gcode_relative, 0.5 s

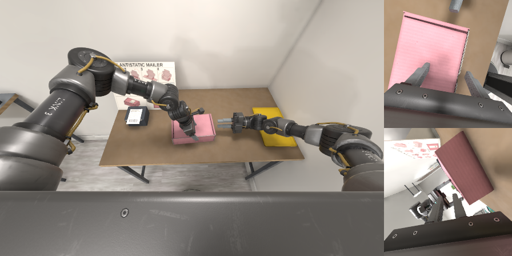R 527 -155 111, 4 99 -12, -36 -10 -93, 23. L 491 -18 87, 6 -37 -93, -99 -11 -2, 85. Base. Head 0 57. Camera 119 0 701, 54 0 -84, 0 -100 0

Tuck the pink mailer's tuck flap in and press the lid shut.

T1 G91 G1 X3.7 Y0.7 Z43.8 A-4.1 B3.0 C-2.6 S20.1
T2 G91 G1 X-0.4 Y26.2 Z35.4 A-5.0 B3.4 C6.0 S79.4
